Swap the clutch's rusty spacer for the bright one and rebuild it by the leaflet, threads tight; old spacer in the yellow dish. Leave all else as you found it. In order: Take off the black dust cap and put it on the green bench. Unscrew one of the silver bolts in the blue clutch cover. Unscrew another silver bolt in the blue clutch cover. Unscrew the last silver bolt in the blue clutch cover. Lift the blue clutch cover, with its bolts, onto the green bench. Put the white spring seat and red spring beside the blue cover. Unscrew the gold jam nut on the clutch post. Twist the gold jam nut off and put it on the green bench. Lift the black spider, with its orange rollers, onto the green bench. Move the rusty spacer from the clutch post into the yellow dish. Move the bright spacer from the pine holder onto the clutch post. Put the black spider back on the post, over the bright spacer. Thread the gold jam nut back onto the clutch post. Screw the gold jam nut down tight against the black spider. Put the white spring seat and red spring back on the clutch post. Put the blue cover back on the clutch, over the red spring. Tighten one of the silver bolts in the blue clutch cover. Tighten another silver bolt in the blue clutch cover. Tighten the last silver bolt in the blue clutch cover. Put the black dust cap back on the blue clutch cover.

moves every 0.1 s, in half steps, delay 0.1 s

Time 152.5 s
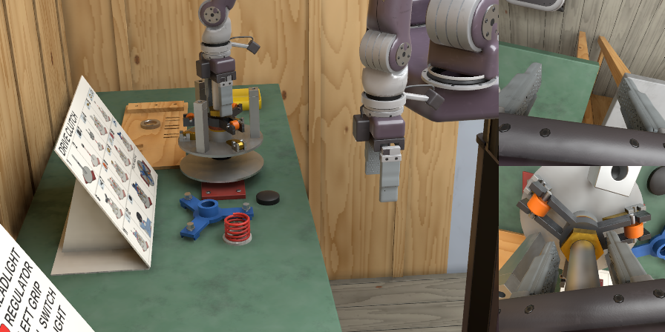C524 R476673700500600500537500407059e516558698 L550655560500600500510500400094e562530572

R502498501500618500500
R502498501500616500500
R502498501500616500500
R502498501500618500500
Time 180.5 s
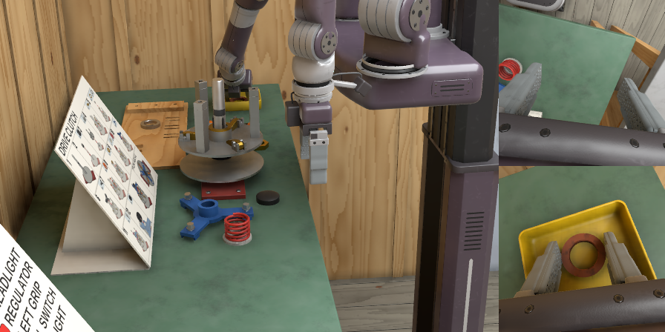C524 R483710824506572569600500492053e506610758 L523655578500600500510500400094e534530589

R503496499500500500506
hold
hold
R501494498
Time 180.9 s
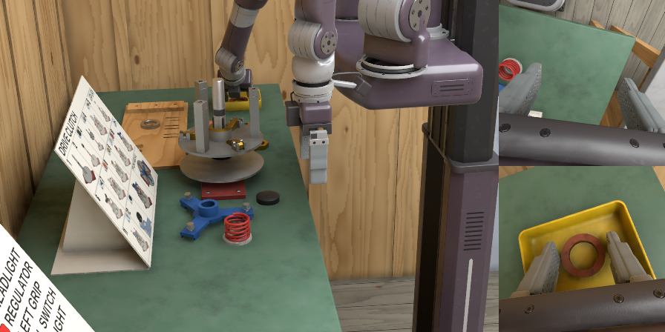C524 R484710824506572569600500492059e506610758 L523655578500600500510500400094e534530590

R501474498
R499452497500498500500
R488440489499494502500
R471440478497488501507
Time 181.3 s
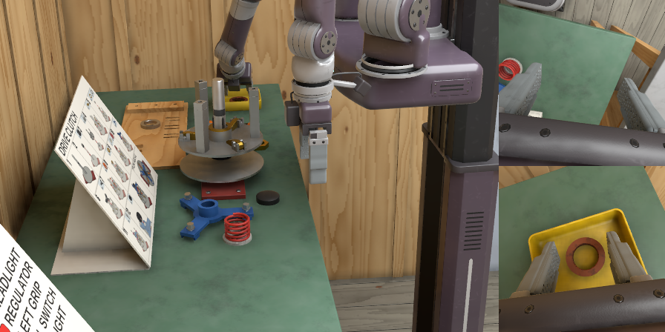C524 R482702823504572569600500494059e506602757 L523655578500600500510500400094e534530590

R443446459496478498500
R418456441496472498500
R402468429497470501500
R395476425497468501500
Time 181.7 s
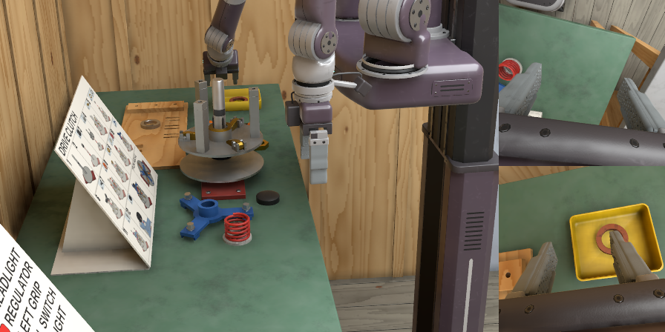C524 R469693814494573568600500509066e503594752 L523655578500600500510500400094e534530590

R394484422498466499500
R394488422500466500500
R394494422499468502500
R394500422499468502500
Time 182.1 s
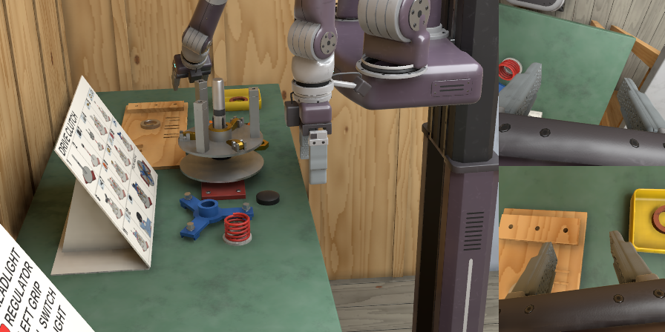C524 R443690796476574563594500535066e493592741 L523655578500600500510500400094e534530590

R398510424501468503500
R405520428503468504500
R430528448503474504500
R457532466501482503500
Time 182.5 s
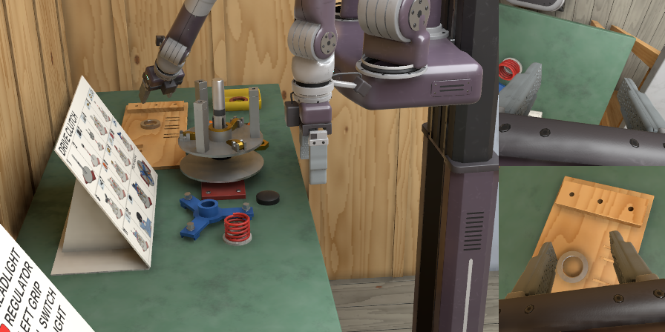C524 R425693782464573559585500553066e488596735 L523655578500600500510500400094e534530590

R481522484501490503500
hold
R501498498
hold
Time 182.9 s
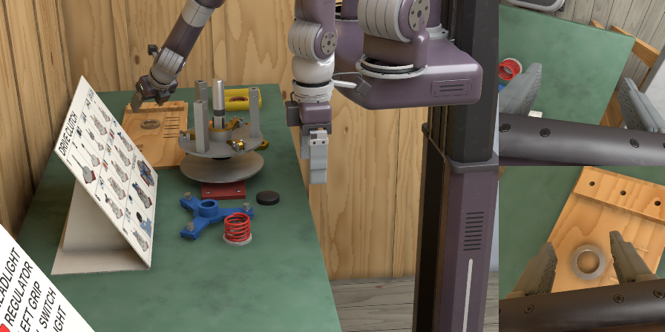C524 R422697779460572557582500557066e487602733 L523655578500600500510500400094e535530590

R501502498
R504522497498498499500
R508542497
R508548497
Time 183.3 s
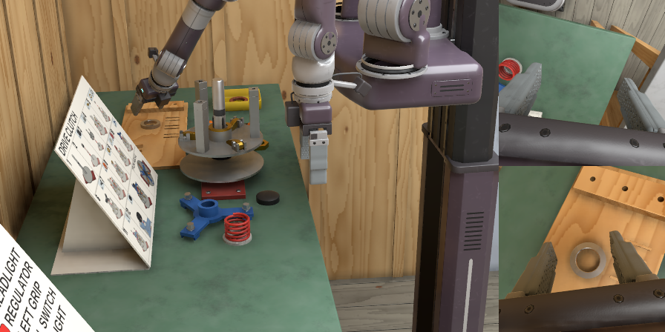C524 R422700779460572556581500558066e487604733 L523655578500600500510500400094e534530590

R504542497
R503524499
hold
R503498499
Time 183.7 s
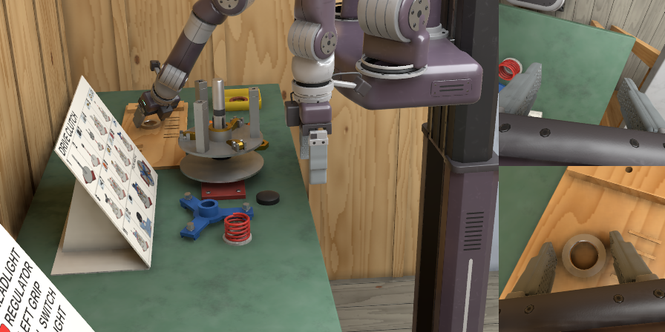C524 R422708779460572556581500558066e487612733 L523655578500600500510500400094e535530590

hold
hold
R502498501500500500460
R502498501500500500460
R503498499500500500460
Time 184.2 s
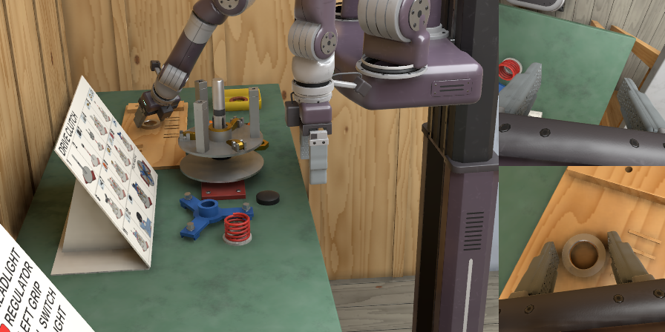C524 R422708779460572556581500558052e487613733 L523655578500600500510500400094e534530590

R501498498500500500490
R501498498500500500490
R503498499500500500490
hold
R502498501
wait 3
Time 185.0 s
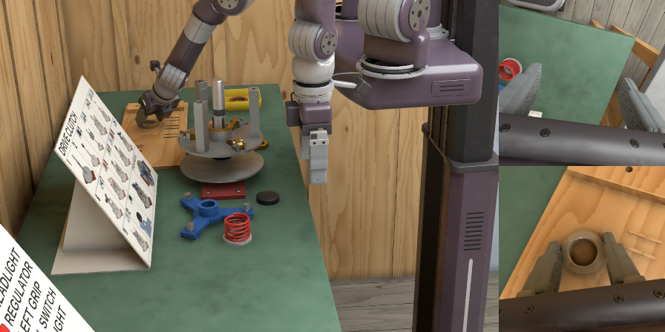C524 R422708779460573556581500558051e487612733 L523655578500600500510500400094e534530590

R505474496
R506448488
R513420466
R525406443500502500500
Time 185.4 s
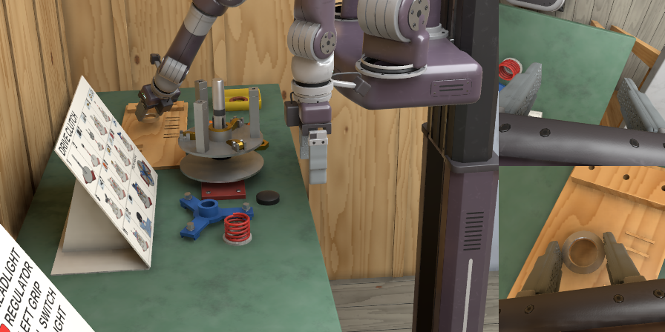C524 R423701777460573556581500558051e488607732 L523655578500600500510500400094e534530590

R533402427
R535406419501504498500
R537408416
R537410416501504498500
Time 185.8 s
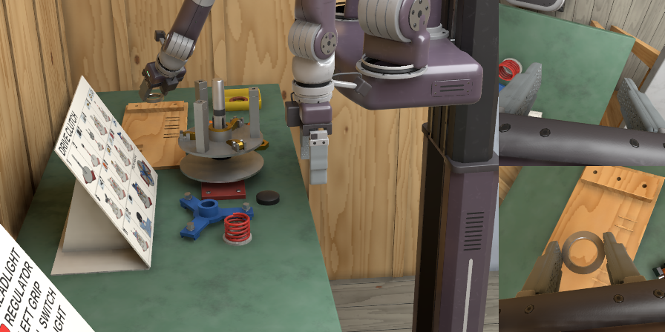C524 R430681761460572556582501557051e492585723 L523655578500600500510500400094e534530590

R538412414
R539416412
R539416412
R539416412501504498500
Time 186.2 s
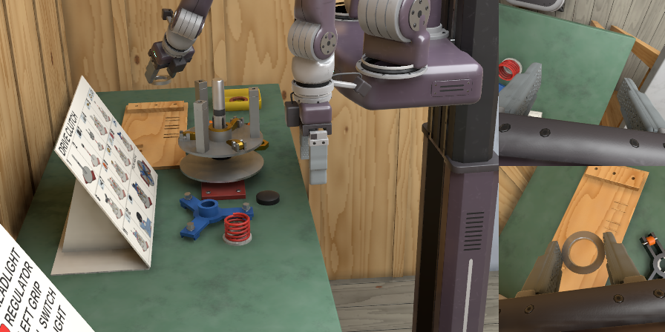C524 R439661739460572557582501557051e501562708 L523655578500600500510500400094e534530590

R539418412
R535424415500504500500
R528438433
R522456453
